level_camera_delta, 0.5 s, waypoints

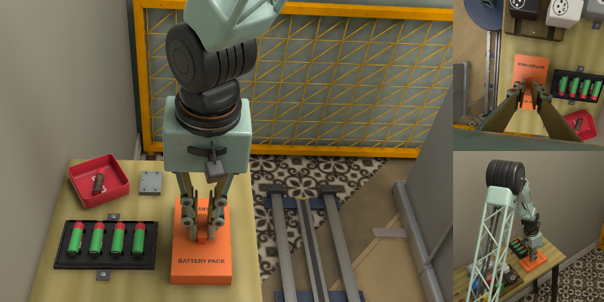R 1 653 514, 0 100 0, -100 0 -3, 15. Camera 711, 4 68 73, 100 -6 0

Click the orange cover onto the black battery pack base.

R498470500500501500485
